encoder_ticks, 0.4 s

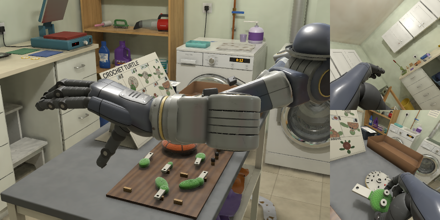R joints 20 70 -103 114 32 -115 152, 425 -90 80, 30 13 -95, 54 -84 6, 34, tips 15 13 124, 15 80 125, 6 45 63, -10 42 56, -22 42 51. L joints 64 80 65 71 21 -108 -70, 251 743 373, 71 29 -65, -60 -24 -76, 96, tips 15 12 123, 21 -106 124, 4 -106 125, -13 -107 122, -28 -104 102. Torso joints 553. Base. Camera -176 1064 597, 59 -73 -35, -78 -63 0
2281,2843,877,3340,2408,742,3778,34,15,13,124,15,80,125,6,45,63,-10,42,56,-22,42,51,2779,2961,2789,2859,2292,817,1248,96,15,12,123,21,-106,124,4,-106,125,-13,-107,122,-28,-104,102,553,0,0,2048

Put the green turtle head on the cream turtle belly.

2453,2830,823,3376,2429,753,3832,18,16,35,121,17,59,121,6,44,63,-10,42,57,-22,42,51,2780,2962,2789,2857,2291,818,1248,96,15,12,123,21,-106,124,4,-106,125,-13,-107,122,-28,-104,102,553,0,0,2048
